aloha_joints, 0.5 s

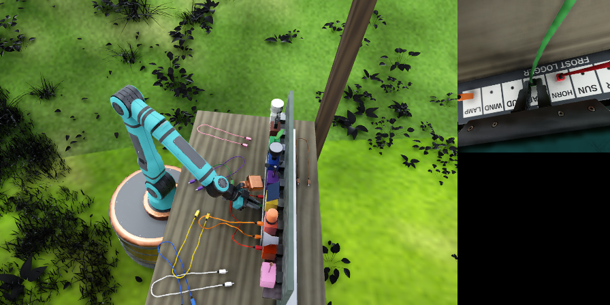R joints 22 -12 133 78 24 -93, 632 -135 868, 84 10 -54, -11 99 0, 13. Base. Camera 663 -924 2198, -14 62 -77, 97 23 2
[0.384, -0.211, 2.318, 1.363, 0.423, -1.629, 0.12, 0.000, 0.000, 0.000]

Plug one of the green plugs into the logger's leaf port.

[0.381, -0.208, 2.318, 1.383, 0.419, -1.649, 0.00, 0.001, 0.000, 0.001]
